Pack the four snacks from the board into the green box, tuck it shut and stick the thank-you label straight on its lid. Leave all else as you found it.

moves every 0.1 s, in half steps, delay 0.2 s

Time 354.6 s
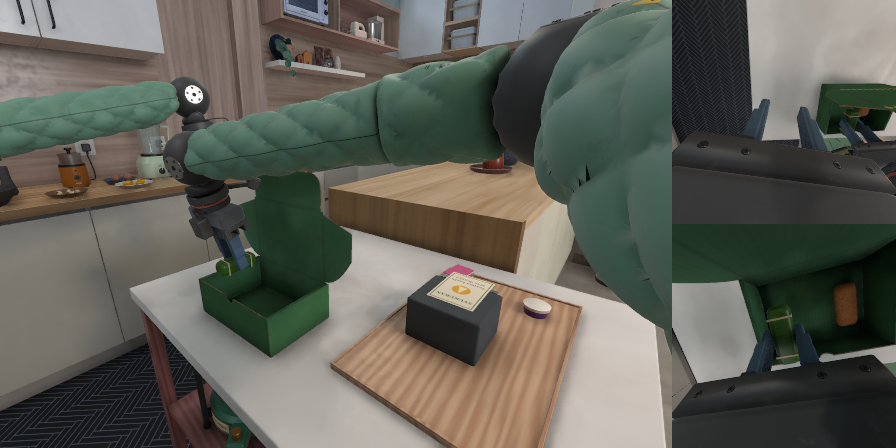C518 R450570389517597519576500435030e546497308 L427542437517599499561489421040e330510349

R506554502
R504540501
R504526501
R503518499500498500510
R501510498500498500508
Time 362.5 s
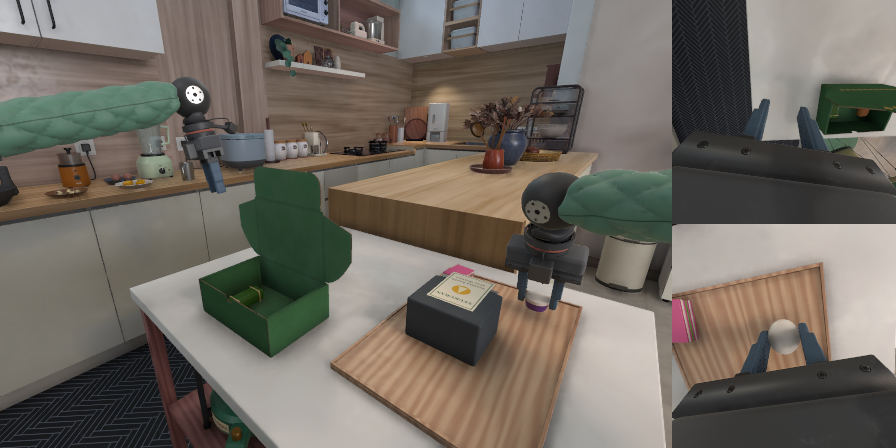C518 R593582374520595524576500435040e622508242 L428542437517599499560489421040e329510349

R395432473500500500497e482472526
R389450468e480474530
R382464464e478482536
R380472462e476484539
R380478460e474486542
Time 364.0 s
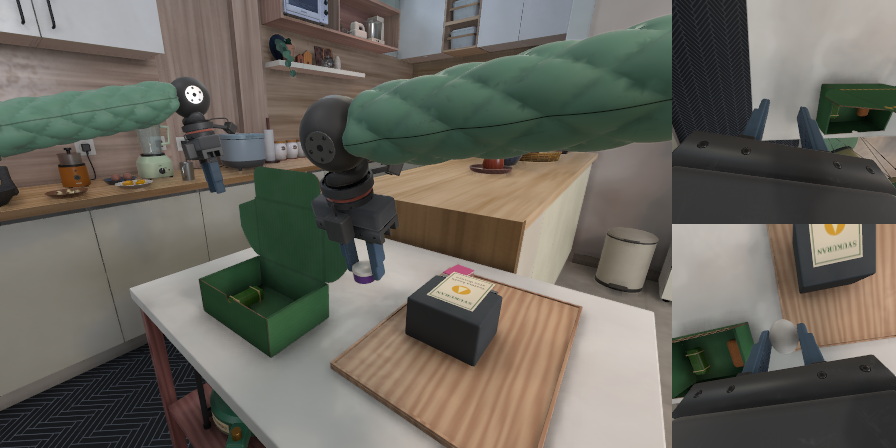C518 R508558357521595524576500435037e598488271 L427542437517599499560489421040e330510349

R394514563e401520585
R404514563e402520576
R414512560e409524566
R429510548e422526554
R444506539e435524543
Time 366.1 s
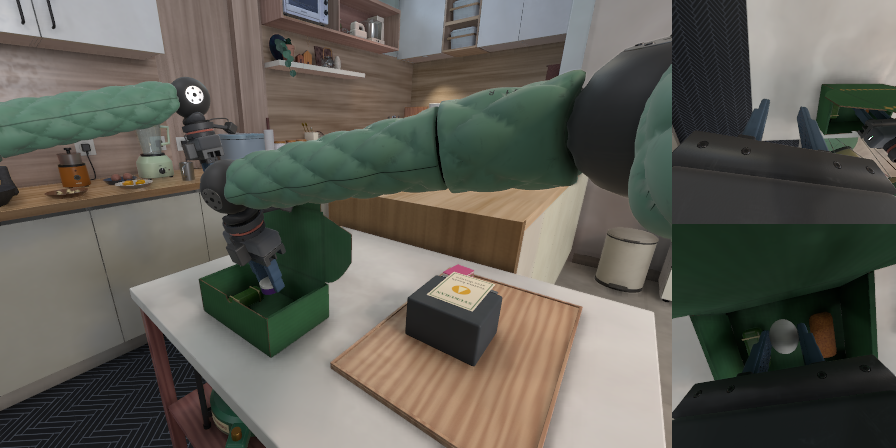C518 R468581386520595523576500435037e559500303 L428542437517599499560489421040e330510349

R505524503
R503520502500500500518
R503510499
R501502498
hold
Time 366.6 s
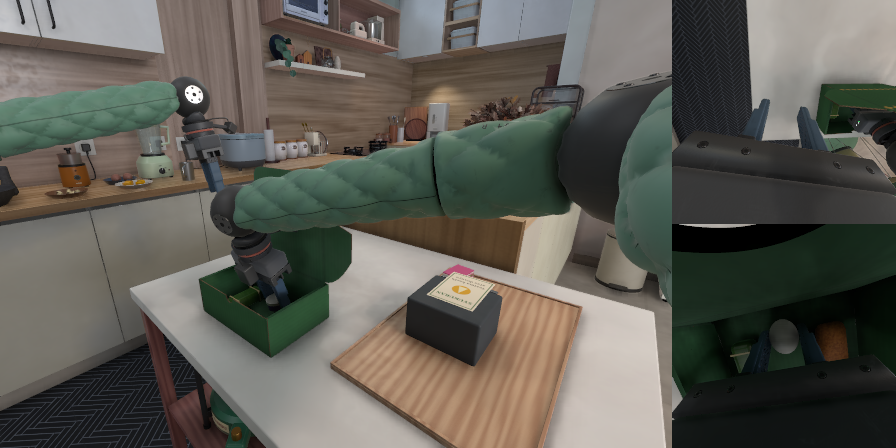C518 R469590388520595523576500435049e559506304 L427542437517599499560489421040e330510349

hold
hold
R499478494
R495454489
R490422483e494468498
R487398477500500500503e493454496
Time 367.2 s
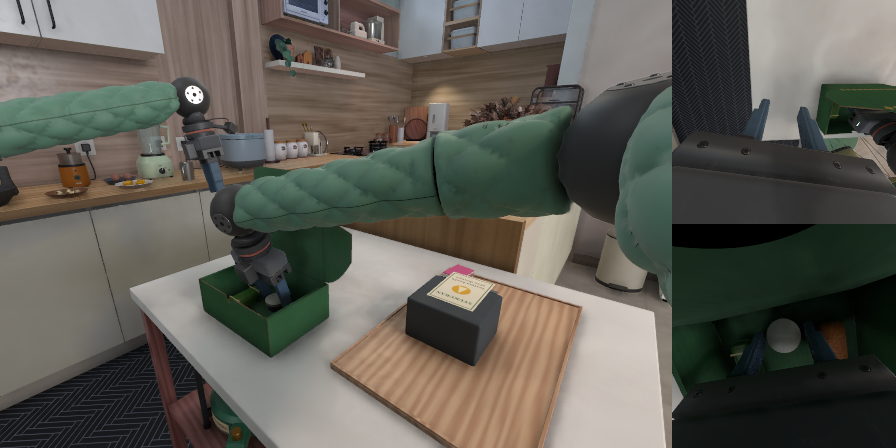C518 R469588387520595523576500435055e559506304 L428542437517599499560489421040e330510349

R502388465e511446483
R528396451499502502500e536456471
R564418437498504503500e566468456
R590448428498504503500e587484443
R606462422498504503500e597490433
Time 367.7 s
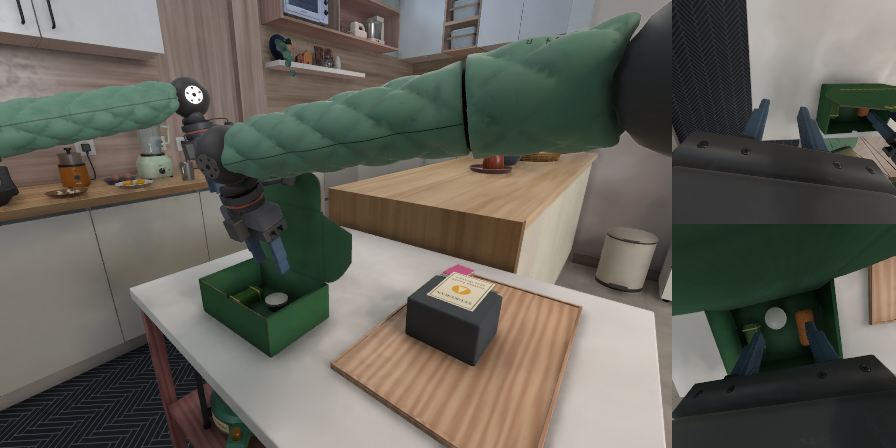C518 R471563379520595523576500435058e564493299 L427542437517599499560489421040e330510349

R608468423496506502500e594496429
R612470428496508502500e592500425
R614478435495510504500e589508423
R621492457493514507500e581520427
R623506482489518509500e570532436
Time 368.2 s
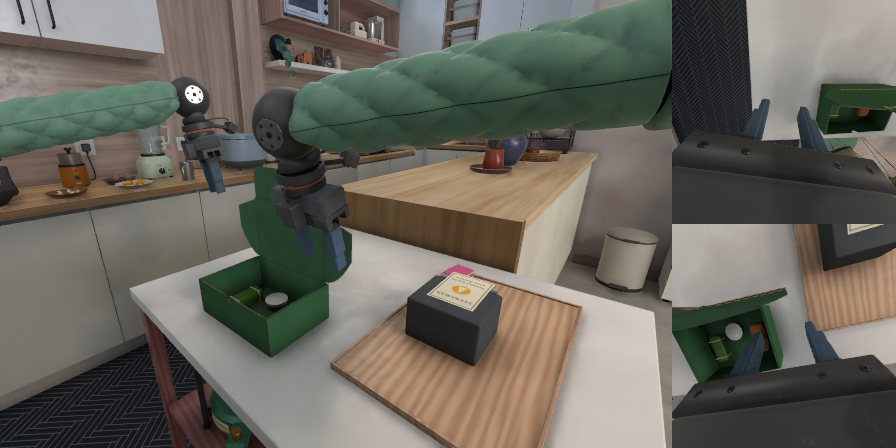C518 R497555361518596521573501431058e588488280 L427542437517599499561489421040e330510349

R619520520490516508500e546538461
R607528553494510505500e521536487
R603530577496506502500
R595528584499504502500
R593528587
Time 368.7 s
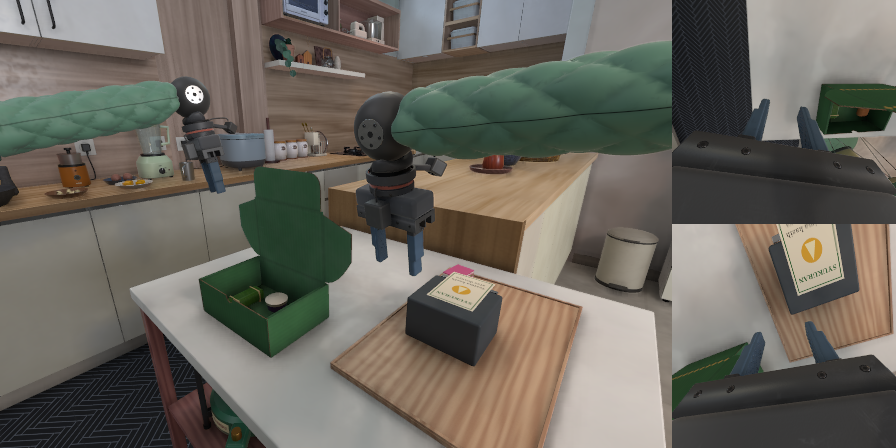C518 R527559364514598512564500423058e605493265 L428542437517599499561489421040e330510349

R592528592e480532533
R591528593e473528540
R587528596501500498500e467532545
R580526588e464538550
R575526582e461540551
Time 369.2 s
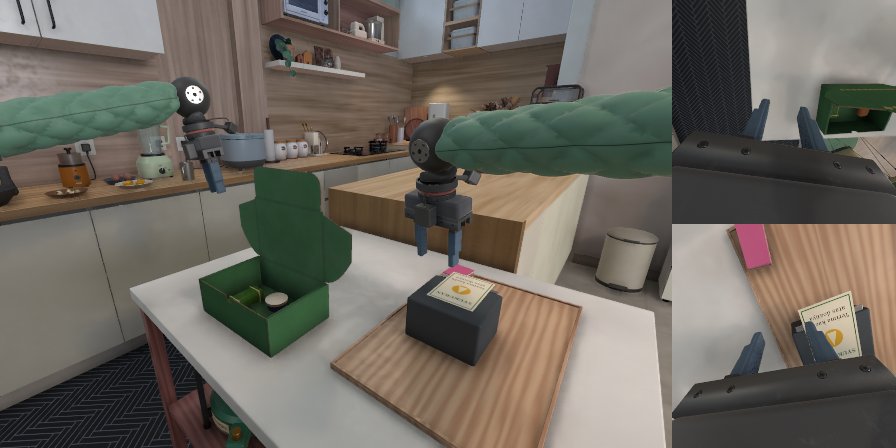C518 R551567387513599511563500422058e603500268 L428542437517599499560489421040e330510349

R567520572e460534548
R554516556e462528542
R538510540
R527506528
R512500515
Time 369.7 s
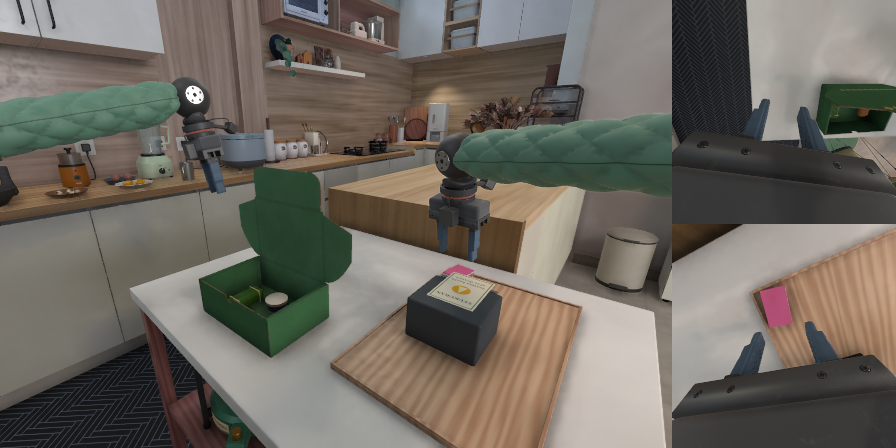C518 R568573406514599510563500422058e596506277 L428542437517599499560489421040e329510349

hold
hold
hold
R500514500500502500500
R501534503
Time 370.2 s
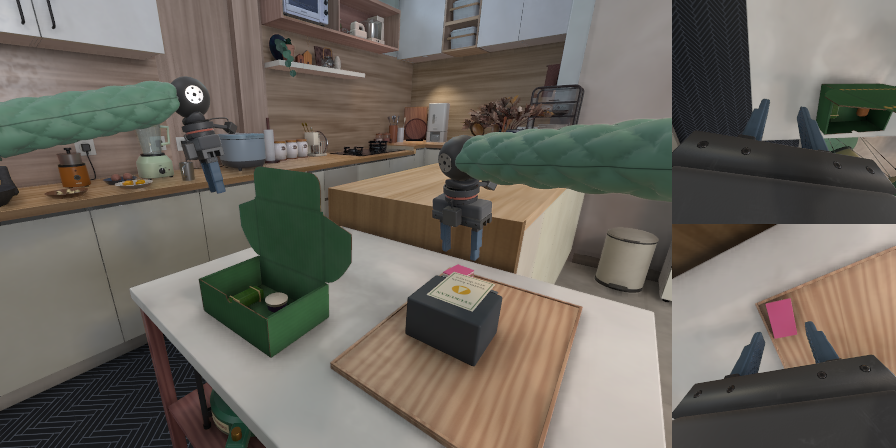C518 R570574409514598511563500422058e594507279 L428542437517599499560489421040e329510349

R502550504500502500500
R505552506
R505548503e481538521
R504538501e482532519
R503518499e482522519
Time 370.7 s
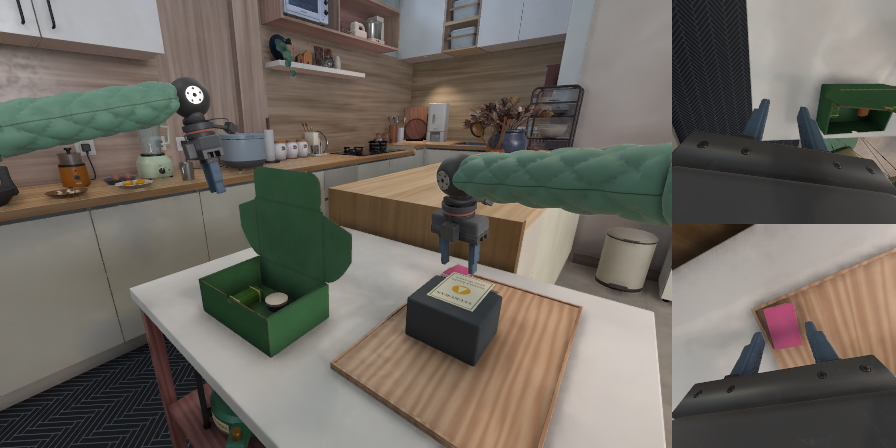C518 R570583410514598510562500421058e593513281 L428542437517599499560489421040e330510349

Re483518518
hold
R502498497502502501497
hold
R501498498500500500500
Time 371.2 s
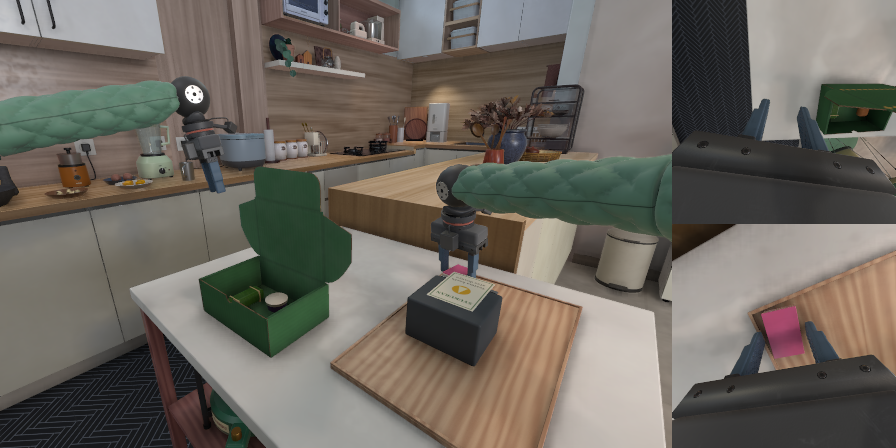C518 R571588411514598511562500421058e593515282 L428542437517599499560489421040e329509349

R499496497500498500497
R499496497500500500500
R502496497500500500497
hold
R501496498500500500497
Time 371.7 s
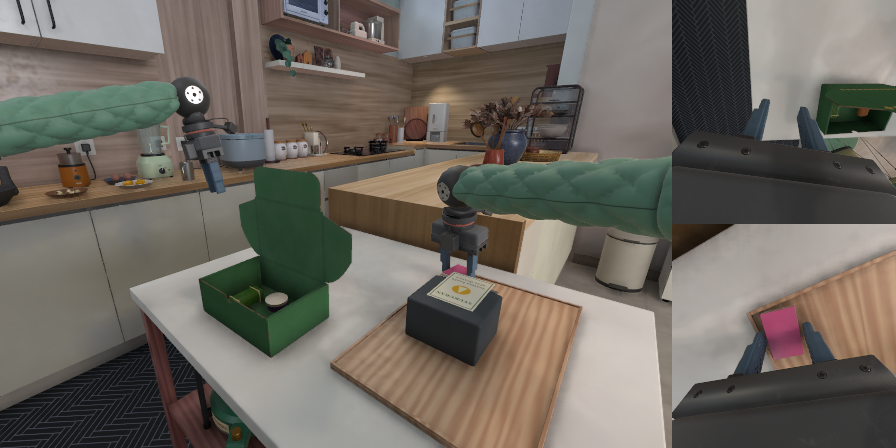C518 R571588411514598511561500421049e593515282 L427542437517599499560489421040e329510349

hold
R499496497500500500497
hold
R499498497500500500497
hold
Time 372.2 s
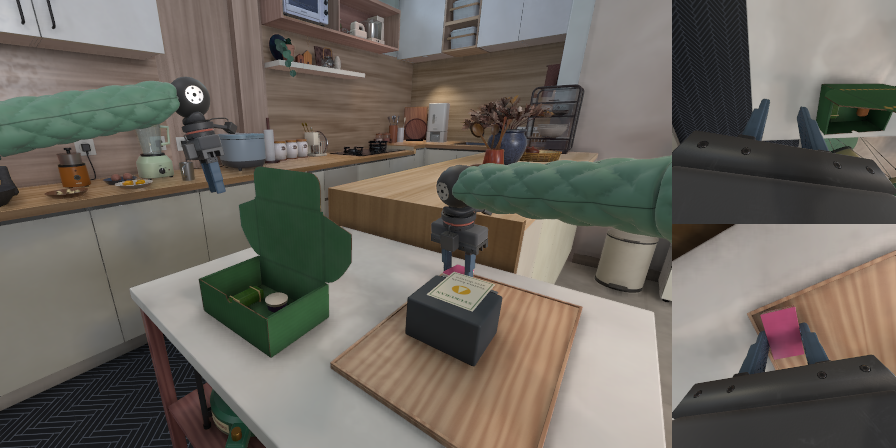C518 R571588411514598510562500421043e593515282 L428542437517599499560489421040e329509349

R501498498
R502498497500500500497
hold
hold
hold
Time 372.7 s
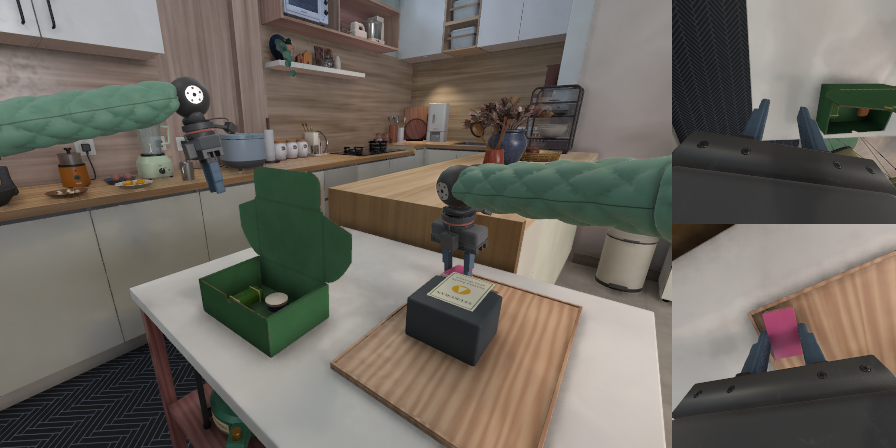C518 R571588411514598510562500421038e593515282 L427542437517599499560489421040e329509349

R498478496502500501497
R492456490502500501496
R481428475500500500500e498474499
R464416454e507462490
R446418430e520460475
R435432410e528468466
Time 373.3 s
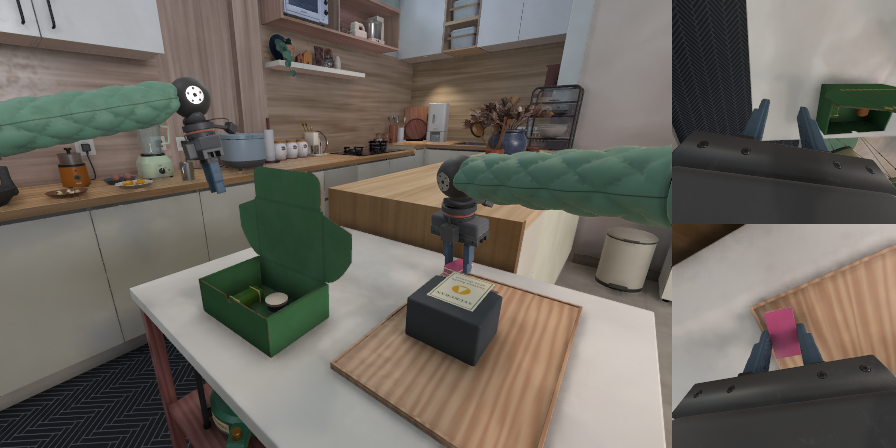C518 R569581409514598511562500421035e595512280 L428542437517599499560489421040e329510349

R428444400500498500500e528474466
R423448400e524476468
R418454401499496502500e517478475
R410462401499496502500e511480481
R403472408499494502500e503486492
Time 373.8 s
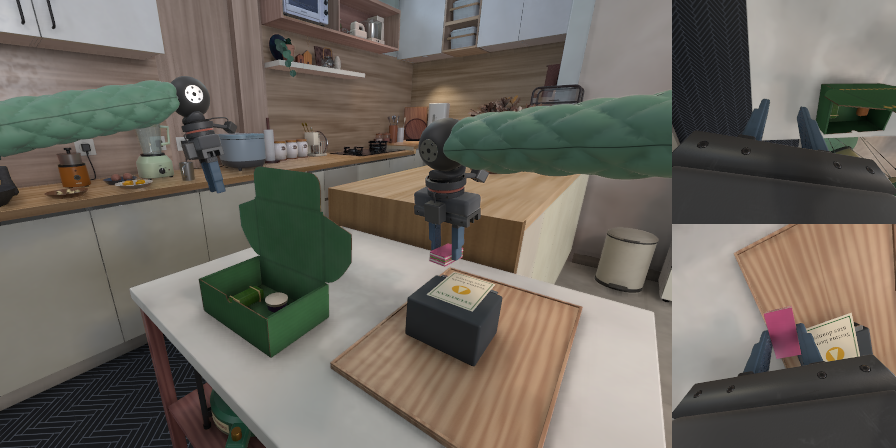C518 R552564388514598512562500422035e603500269 L428542437517599499560489421040e329510349

R395482412499492502500e495492504
R389494418499490502500e484492516
R385502427499490502500
R380508442497490501500
R374510461497490501500
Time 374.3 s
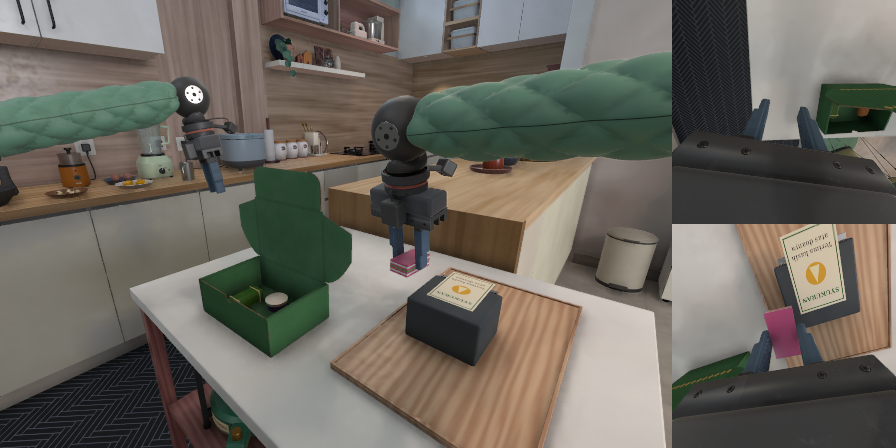C518 R527559365513598513567500426035e605494264 L427542437517599499560489421040e330510349

R368510485499492502500e431504577
R369510508500492500500e416504585
R372506532500494500500e402506591
R378508545500494500500e400514587
R385504555501496503500e396516582
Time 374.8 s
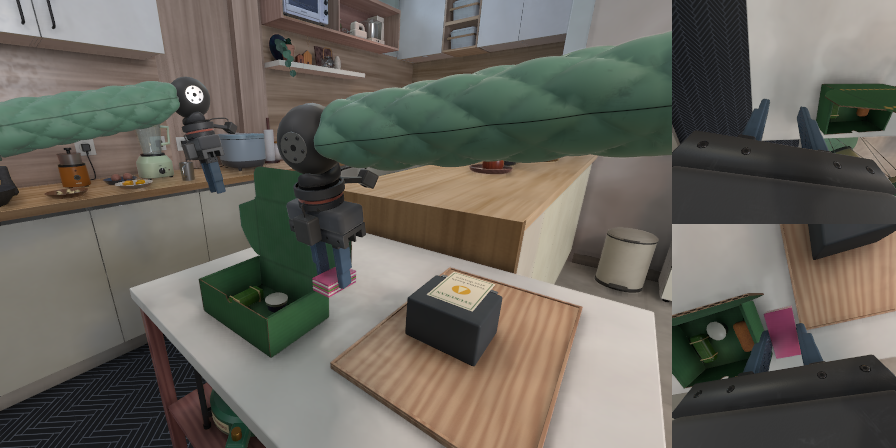C518 R495561358512598513573500431035e591493279 L427542437517599499560489421040e330510349

R397504556502496501500e400518572
R413500550502496501500e411518560
R431500538e428518545
R452500525502498501500e446518533
R467500516e459516525
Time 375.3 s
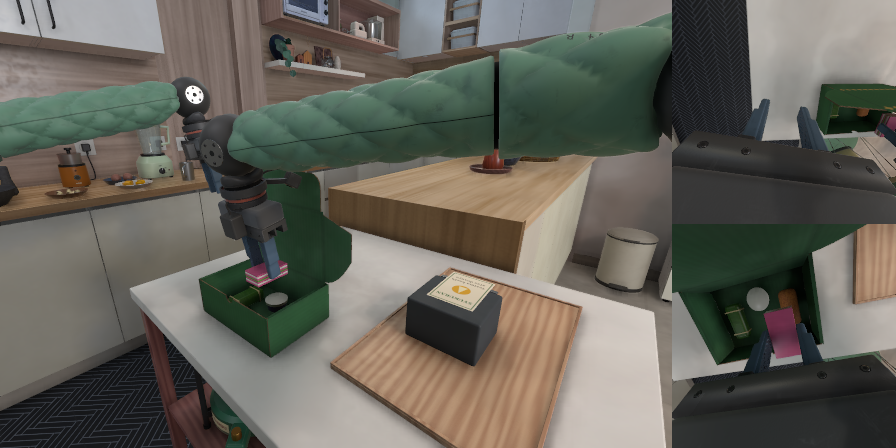C518 R467564371512598513575499434035e567494297 L428542437517599499560489421040e330510349

R484498509
R494498501
hold
hold
R502508497
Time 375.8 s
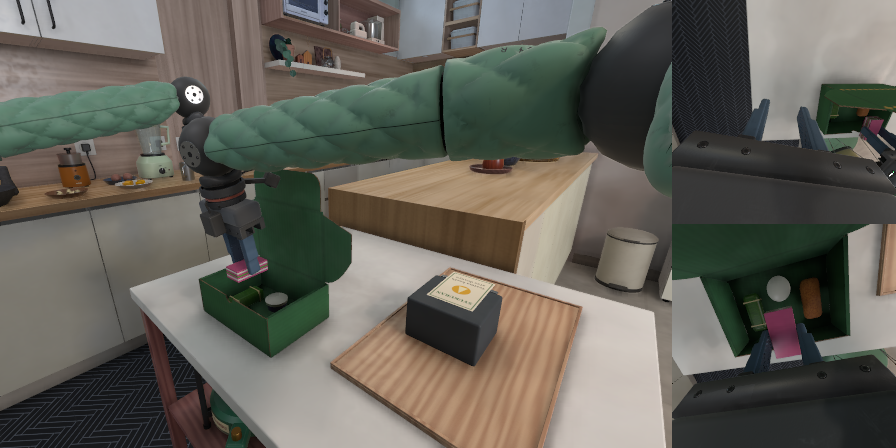C518 R459564376511598513576500435035e559495302 L428542437517599499560489421040e330510349

R501526498
R499550497
R499566497e491546513
R501576496e491552513
R501570498e489546512
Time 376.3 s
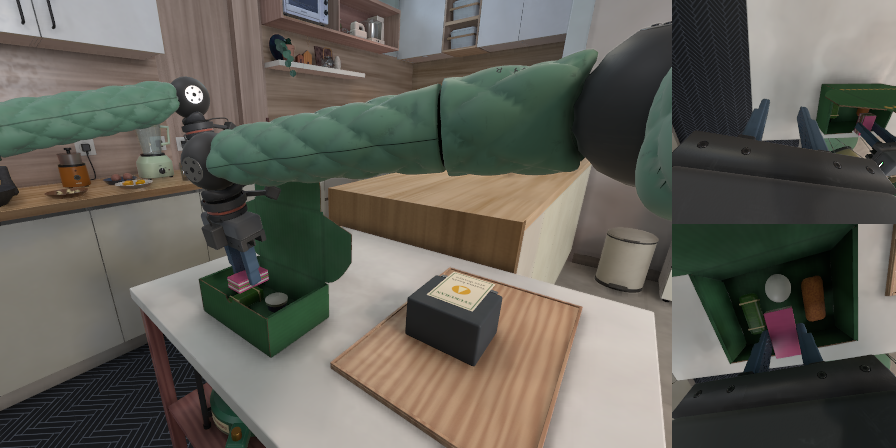C518 R459572376511598513576500435035e559498302 L427542437517599499561489421040e330510349

R499556497
R501538498
R502526497
R499520497500500500514
R499510497
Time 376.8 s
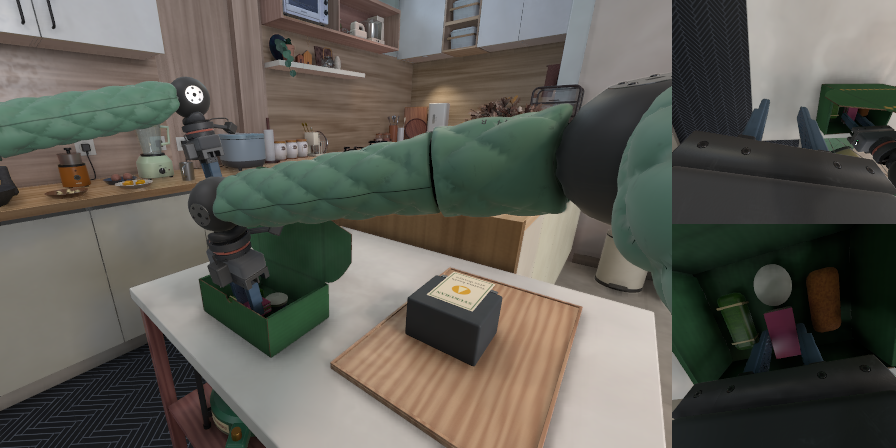C518 R459587376511598513576500435035e559507304 L427542437517599499560489421040e330510349

hold
hold
hold
hold
R501480498 L504498493502510497496
R501458498 L510498490503524492500
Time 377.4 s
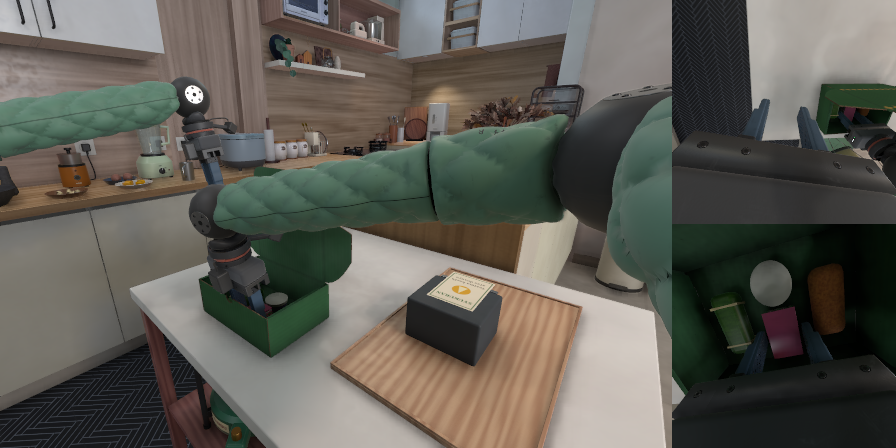C518 R459590375512598513576500435049e559509304 L427542437517599499560489421040e330510349

R501424498e498466496 L516500484503538488500
R502402497500498500487e496456495 L521498480503550485500
R506386495500488500500e505452489 L523500477505556482500
R510396492500474500500e511464488 L523502477503556481500
R517414492500458500500e520476485 L525502478503556481500
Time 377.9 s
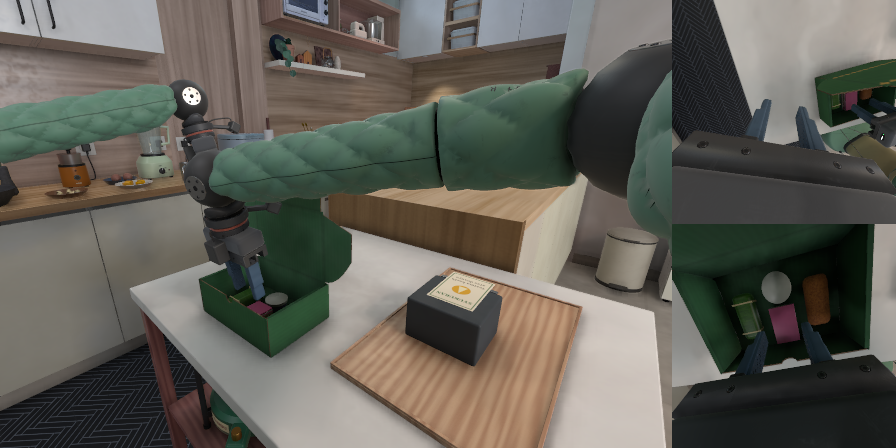C518 R459574375511598513577500436049e559501303 L431543434525597495533487407036e329513349

R521434490500446500500e528490483 L526502476505558482500
R526450491500442500500e531500483 L524500475505560482500
R526456491500442500500e531502483 L522500474505558482500
R529456489500440500500 L521502476503558481500
R533454486500440500500 L518500476505556482500
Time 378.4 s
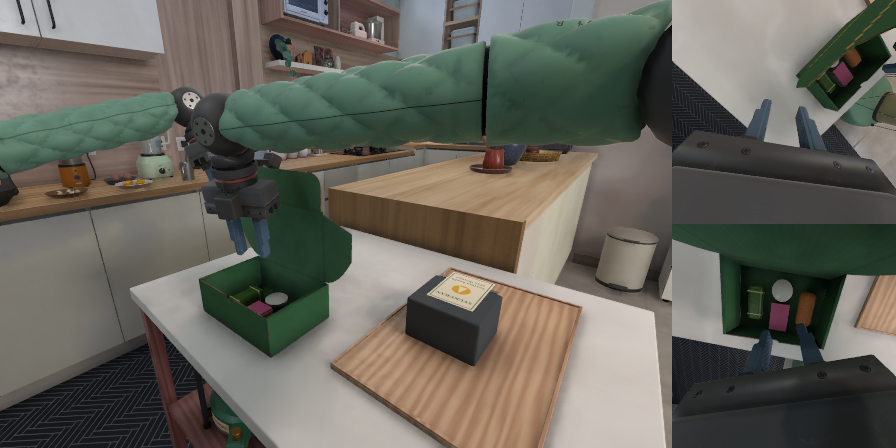C518 R464556374505598517596500473036e567493297 L437544429536592483481489402036e329518349

R546452485500442500500 L517502478504550483500
R559450484500442500500 L516500480505542486500e529514515
R577446482500442500500e556506461 L513498485502532489500
R592446482500442500500e564508452 L508496488502522494500
R599456485500444500500e560514454
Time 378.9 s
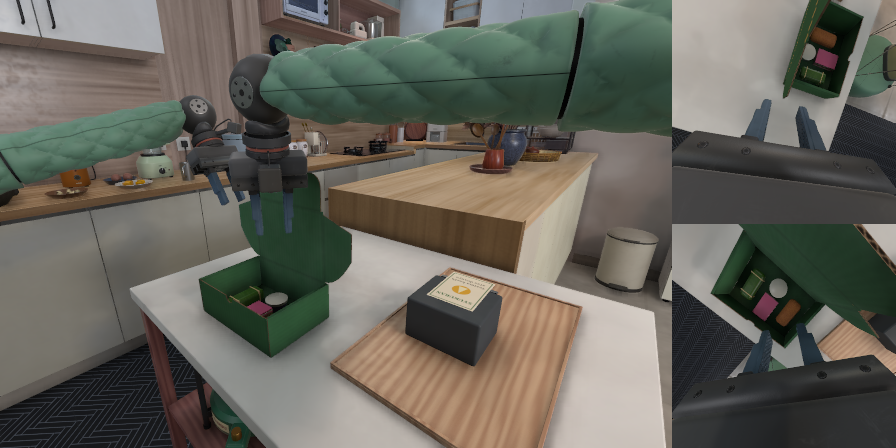C518 R475544371496598517597500524036e579493289 L441545424539587470440499420036e333523351

R599472490498444499500 L501498496500504500500
R584490497498450499500
R567502502500456500500
R547506503500468500500
R532504502500480500500
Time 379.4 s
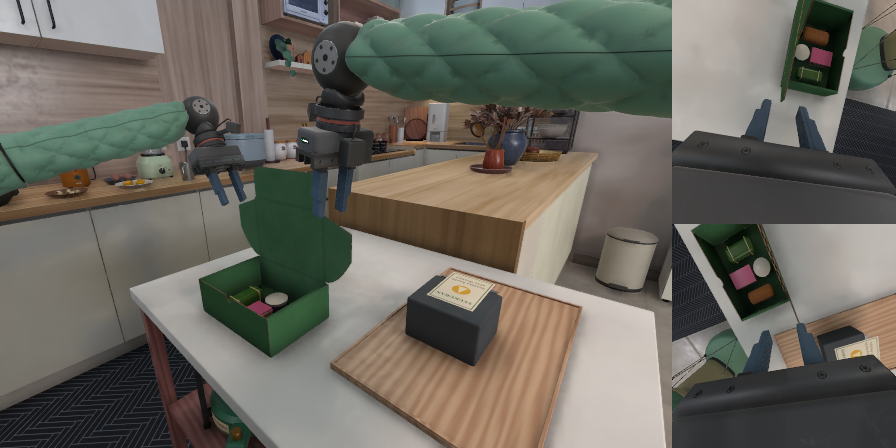C518 R498537369488598513575500566036e595495276 L442545423538587467435500424036e334523352

R517502500500490500500
hold
hold
hold
R500512500 L507510493
R498528503 L514524490
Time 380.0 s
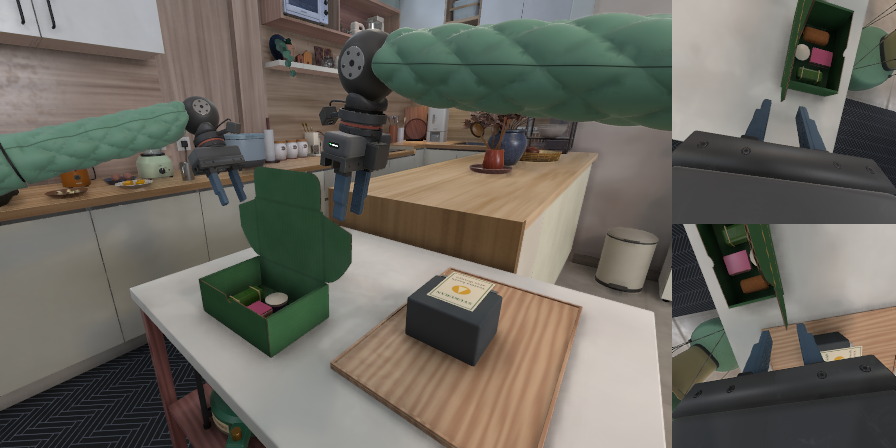C518 R504538370487598511565500576036e599499273 L442545423538587467435500424036e334523352

R497542505500498500500e494526513 L520538485
R495548504e490522515 L522540481
R494546501e494528513 L520538482
R494534501 L515530486
R497516501 L508514491
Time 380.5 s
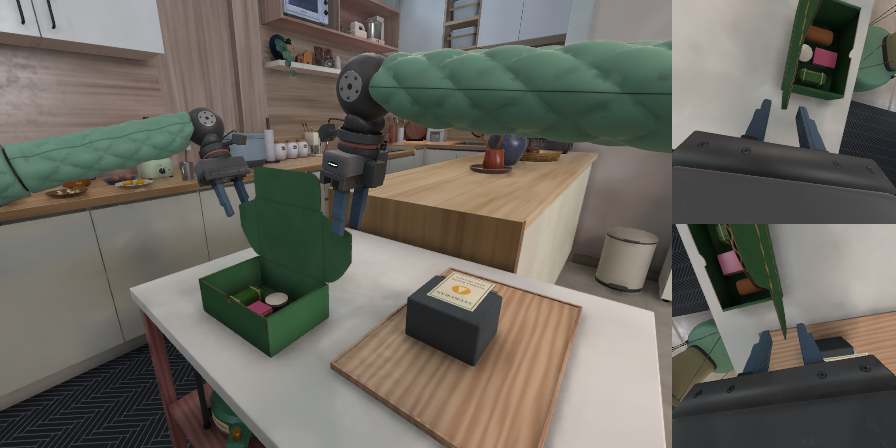C518 R503546371487598511565500576036e599502274 L445553421538587467435500424036e334526352

R501504498 L504504493
hold
R502498497500500500465 L499496497500498500464
R499498497
L501496498
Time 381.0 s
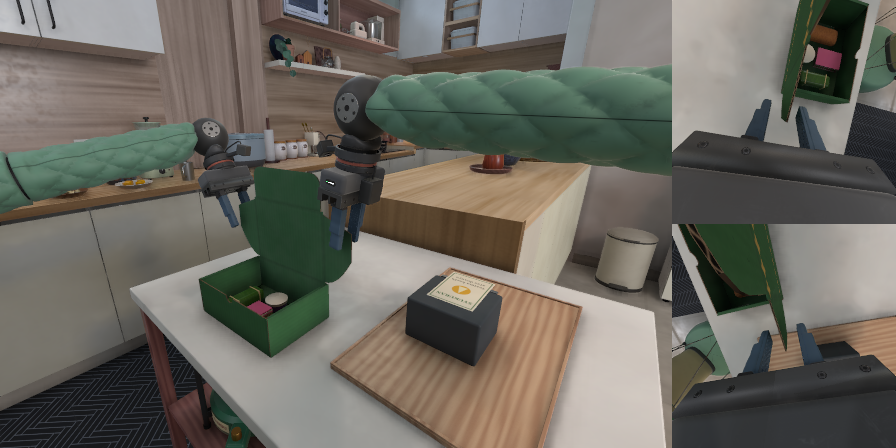C518 R503551371487598511565500576036e598505275 L447557419538587467435500424036e334528351

hold
hold
hold
hold
hold
R499496494500510500500 L497496493500490500500
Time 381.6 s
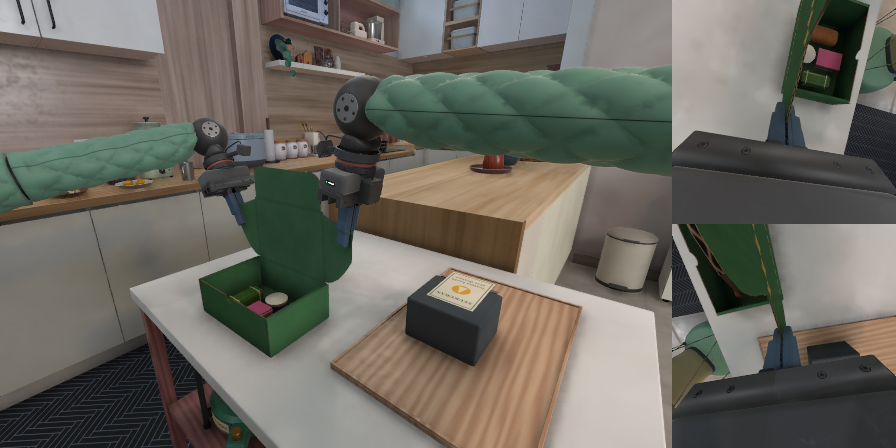C518 R502552372487599511565500576001e598505275 L447557419538587467435500424001e334528351

R494496491500522500500 L495496489500480500500
R489496488500534500500 L491496484500466500500
R487496487500542500500 L490496479500458500500
R485496487500548500500e489490509 L491496477500454500500
R485496487500550500500e485486512 L492496476500452500500e458498476
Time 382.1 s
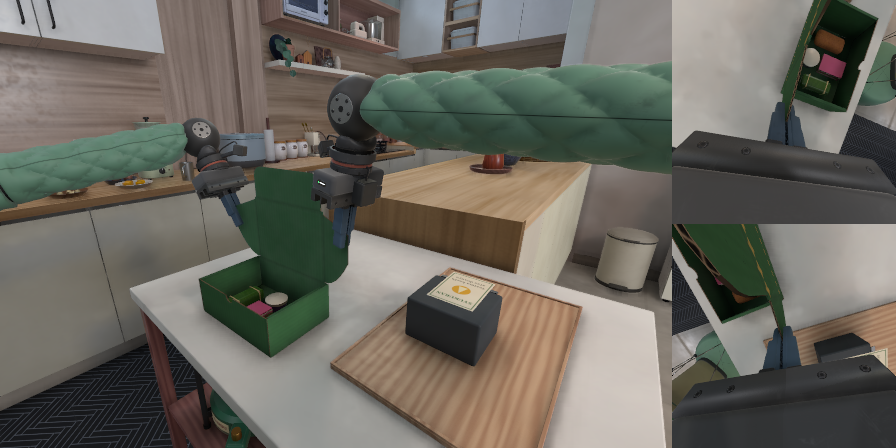C518 R501552370489599513577500564001e598504275 L446557417543587474449500414001e329528349

R485496490500548500500e483488515 L494496477500452500500
R484496492500548500500 L497496476500452500500
R483496493500548500500 L499498477500452500500
R482498495500548500500 L500498476500452500500
R481498497501548498500 L500498476500454500500
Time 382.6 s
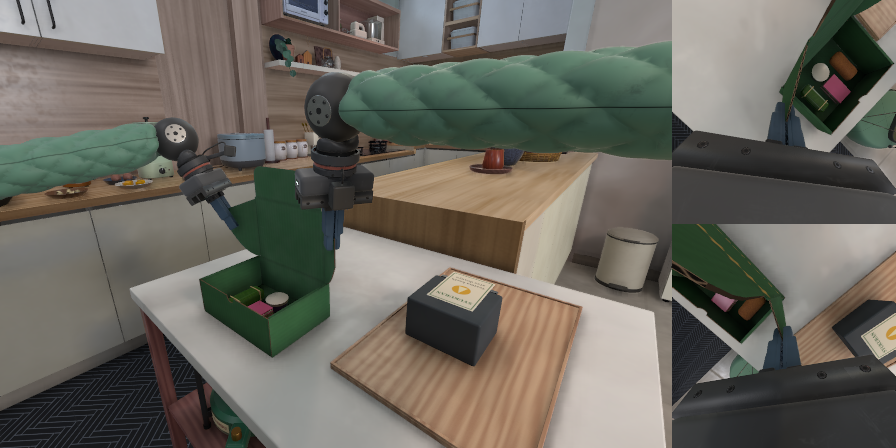C518 R497551368496598517597500526001e596500276 L444557412550586495490500401001e316527342

R481498497503548499500e473488523 L502498475501454498500
R481498497503548499500 L505498475501454498500
R481498497503548499500 L506498473501454498500
R481498499504548498500 L508498474502452497500e493496496
R480500501504546498500 L509500477502454497500e502492501
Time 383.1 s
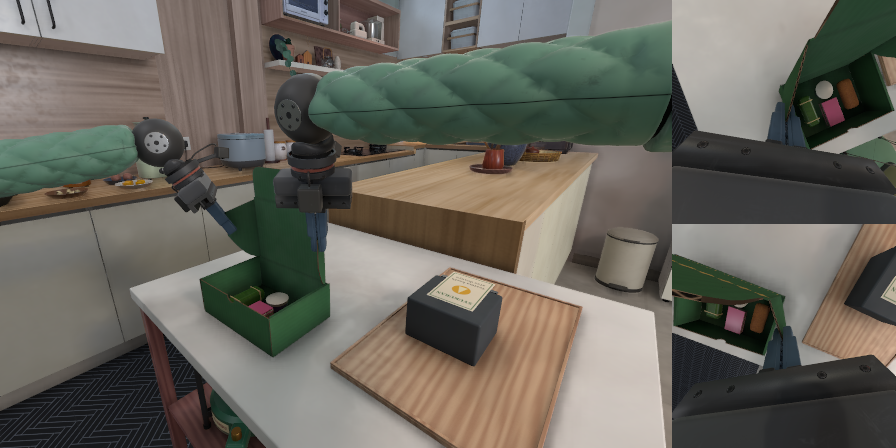C518 R492552367504598519599499483001e591495280 L444557406549586517532501405001e308526336

R480500501507546497500 L509500477503454495500
R480502501509546497500 L511502476506454492500
R477504499514544493500e459484528 L510506475509456487500
R477506494520538489500 L506508477512462482500
R476514486527526482500 L499516477521474476500
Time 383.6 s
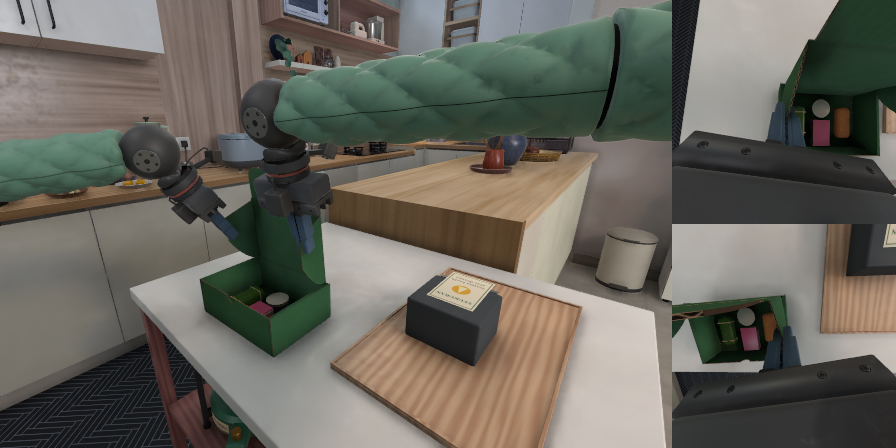C518 R487553368514597520585499447001e584492285 L446558401542582538565501424001e306525335

R479520478533512476500 L492522480528488473500
R481524475534502472500 L486526481534498472500
R485528475535498470500e452480525 L487528484535502473500
R487528479532496471500 L489530488534504475500
R491526482529494471500 L491526492532506478500
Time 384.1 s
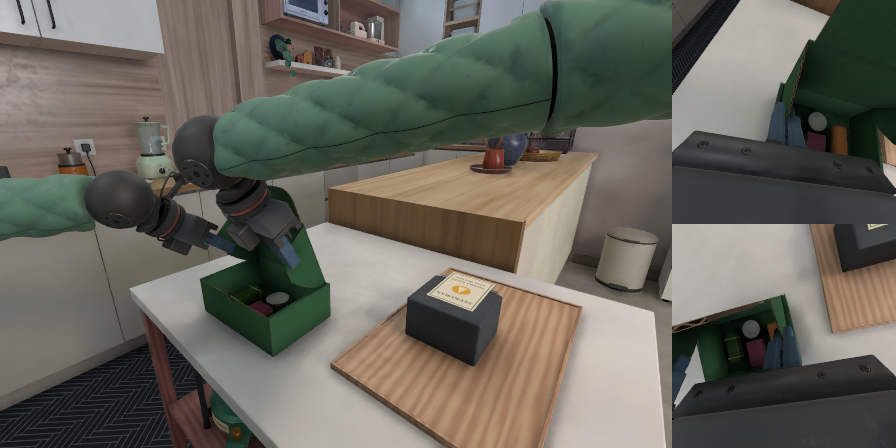C518 R481558364536583541574502432001e574485290 L445564396551559563579498438001e298531328

R493520486522496479500 L495522494525504485500
R498514489516498484500 L496516495517504490500
R500504493 L498506496509502494500
hold
R501496498500500500500 L499498497
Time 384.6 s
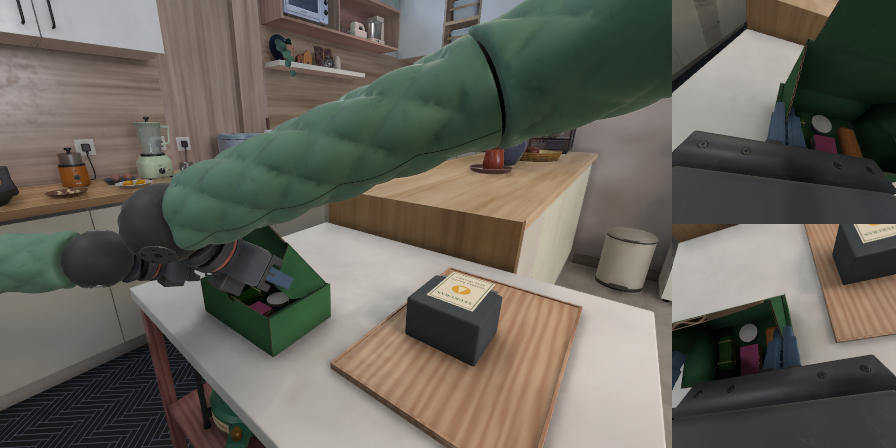C518 R479564361550565558576500435001e564482295 L443569395562534571576500435001e290540319

hold
R499498497500500500525
hold
R499496497
R501496498
hold
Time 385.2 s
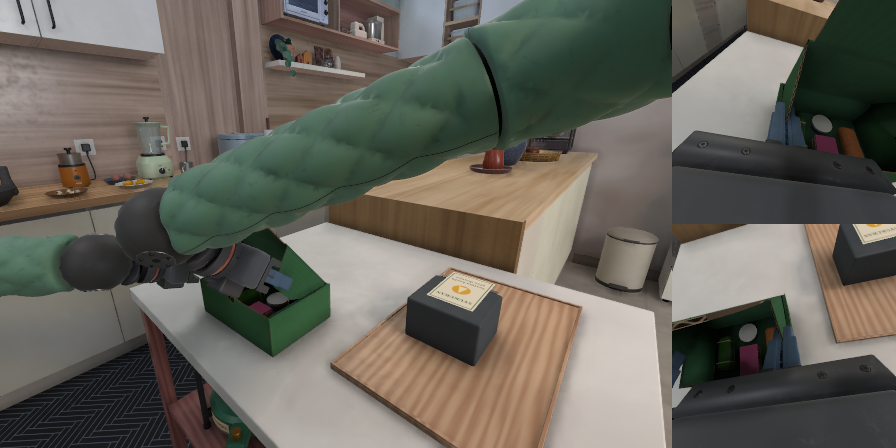C518 R478564361550564558576500435007e563482296 L443569395562533571576500435001e289541318

hold
R499496497
R492486487
R482472476500498500540e487486501
R474454470493488500540e496472492
R473440469486478500540e510468482
